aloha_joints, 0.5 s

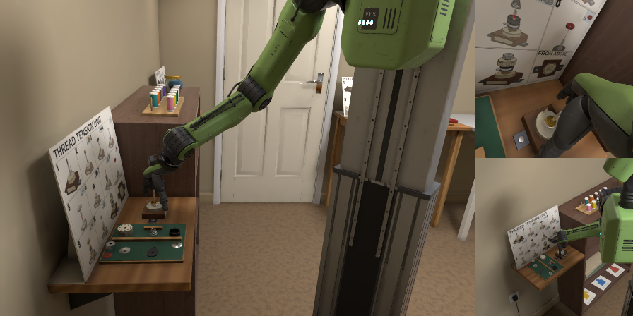R joints -14 36 84 -73 105, 311 -505 46, 7 3 -100, -10 -99 -3, 71, tips 15 -11 123, 15 105 124, 7 44 74, -10 40 66. Torso joints 887. Base. Camera 848 272 516, -71 -61 -34, -66 75 4
[-0.237, 0.628, 1.463, -1.279, 1.830, 0.74, 0.015, -0.011, 0.123, 0.015, 0.105, 0.124, 0.007, 0.044, 0.074, -0.010, 0.040, 0.066, 0.887, 0.000, 0.000, 0.000]

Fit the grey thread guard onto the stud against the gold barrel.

[-0.289, 0.691, 1.643, -1.416, 1.848, 0.47, 0.015, 0.007, 0.118, 0.015, 0.087, 0.120, 0.007, 0.044, 0.074, -0.010, 0.040, 0.066, 0.887, 0.000, 0.000, 0.000]
